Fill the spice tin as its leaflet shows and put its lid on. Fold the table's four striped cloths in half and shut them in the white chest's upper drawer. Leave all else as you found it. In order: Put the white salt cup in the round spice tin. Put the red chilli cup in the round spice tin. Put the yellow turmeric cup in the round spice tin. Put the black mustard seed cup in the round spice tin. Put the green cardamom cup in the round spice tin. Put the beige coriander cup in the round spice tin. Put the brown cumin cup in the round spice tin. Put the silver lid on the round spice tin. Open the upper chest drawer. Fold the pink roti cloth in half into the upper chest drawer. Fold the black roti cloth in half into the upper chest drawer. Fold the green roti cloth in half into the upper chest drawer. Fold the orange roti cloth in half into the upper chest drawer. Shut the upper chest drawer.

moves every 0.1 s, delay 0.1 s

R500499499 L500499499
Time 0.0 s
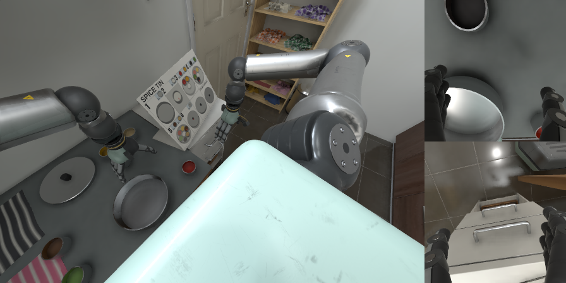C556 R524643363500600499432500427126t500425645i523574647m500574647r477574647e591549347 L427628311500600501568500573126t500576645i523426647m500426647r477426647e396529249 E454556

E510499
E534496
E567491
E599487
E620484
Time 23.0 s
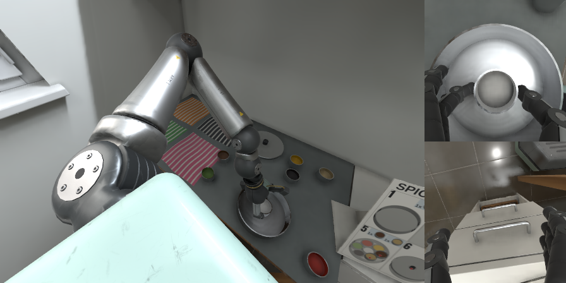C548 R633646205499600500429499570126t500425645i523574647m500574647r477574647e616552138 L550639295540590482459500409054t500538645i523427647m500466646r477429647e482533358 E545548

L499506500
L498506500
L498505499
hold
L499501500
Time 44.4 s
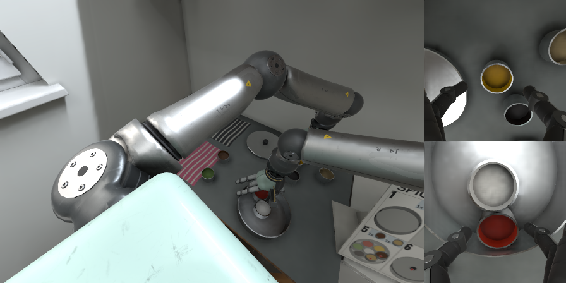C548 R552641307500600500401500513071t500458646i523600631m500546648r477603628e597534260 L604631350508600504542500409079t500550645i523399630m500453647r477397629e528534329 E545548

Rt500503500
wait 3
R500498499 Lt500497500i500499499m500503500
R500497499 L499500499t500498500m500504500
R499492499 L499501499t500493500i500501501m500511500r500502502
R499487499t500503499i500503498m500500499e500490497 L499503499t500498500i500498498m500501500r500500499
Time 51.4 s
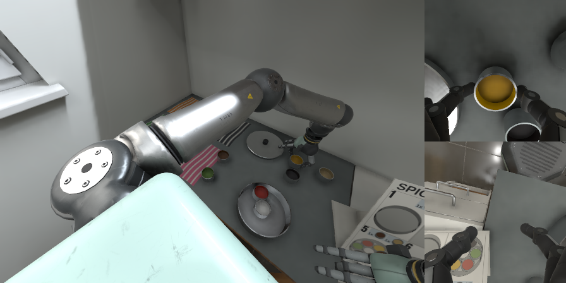C548 R595624246500600500406500534061t500465645i523603629m500544647r477603628e629525186 L605641350508600504542501409054t500537645i523397629m500466646r477405636e530543329 E545548

L498486499
L497482499
L497479499
L497478498
L496480497
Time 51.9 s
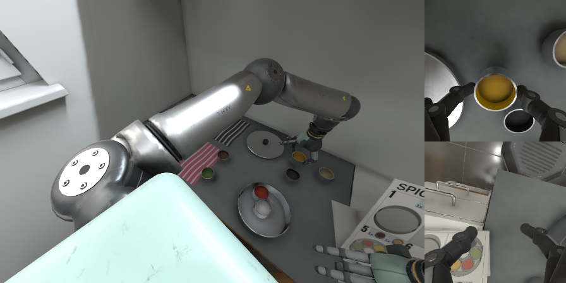C548 R595624246500600500406500534061t500465645i523603629m500544647r477603628e629525186 L604631349508600504542500409054t500537645i523397629m500466646r477405636e528536330 E545548

L492484492
L487488487499501500500
L482492480
L479496476500501500500
L477498473
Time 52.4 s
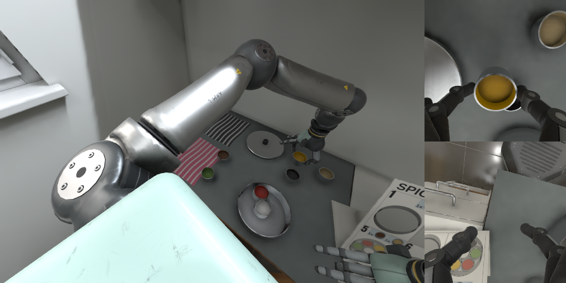C548 R595624246500600500406500534061t500465645i523603629m500544647r477603628e629525186 L598627341508600504541500409054t500537645i523397629m500466646r477405635e521529335 E545548

L476499473500501500500
L476499473500502500500
L477499473
L477499473499501500500
L477499474499501500500
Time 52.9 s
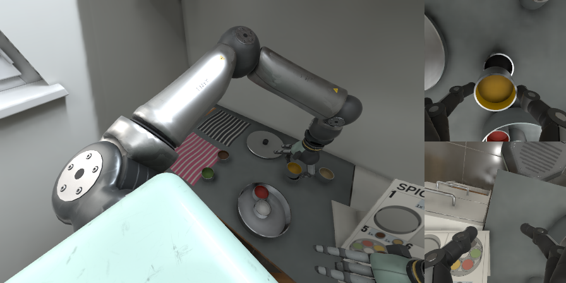C548 R595624246500600500406500534061t500465645i523603629m500544647r477603628e629525186 L586627326508600504539500408054t500537645i523397629m500466646r477405635e513526340 E545548

L477499473500502501500
L477499473
L477499473499501500500
L478499475499501500500
L477499475500501500500
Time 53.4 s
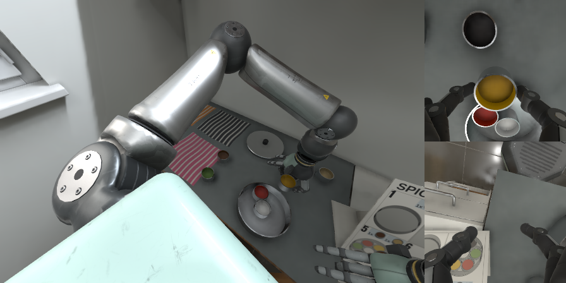C548 R595624246500600500406500534061t500465645i523603629m500544647r477603628e629525187 L574627312508600503536500407054t500537645i523397629m500466646r477405635e510524343 E545548

L478499474500502500500
L481499477
L484499482
L490499489
L495499495
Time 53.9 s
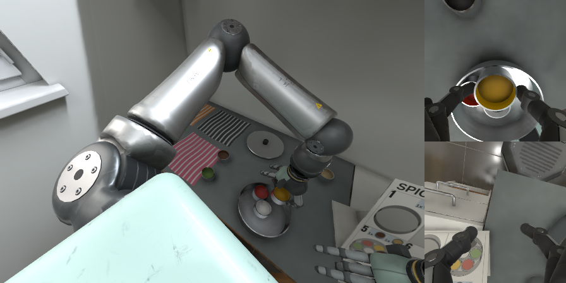C548 R595624246500600500406500534061t500465645i523603629m500544647r477603628e629525187 L566627301508600503535500406054t500537645i523397629m500466646r477405635e510524343 E545548

hold
hold
hold
L499500500
L499501500
L499503499
